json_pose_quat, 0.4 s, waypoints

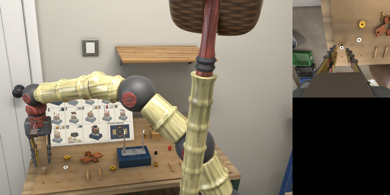R 567 477 85, 0 0 -100, -21 -98 1, 32. Base. Camera -439 520 766, 83 -40 -39, -42 -91 5
{"arm": {"position": [0.567, 0.477, 0.085], "rotation": [0.003, 0.995, -0.103, -0.001], "gripper": 0.032}, "base": [0.000, 0.000, 0.000]}

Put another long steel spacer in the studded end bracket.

{"arm": {"position": [0.571, 0.473, 0.027], "rotation": [0.001, 0.995, -0.103, 0.002], "gripper": 0.025}}
